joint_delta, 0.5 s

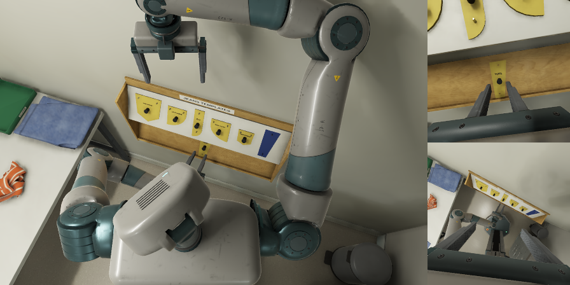R joints 130 11 -85 94 -50 98 -93, 441 38 1500, 0 0 -100, 0 -100 0, 128. L joints 44 21 -120 104 -34 -79 -70, 479 6 827, 83 -29 -47, -33 -94 -1, 43. Torso joints 900. Camera -15 -57 2142, 39 0 -92, -1 -100 0

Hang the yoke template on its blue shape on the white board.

L508478518431519559520500
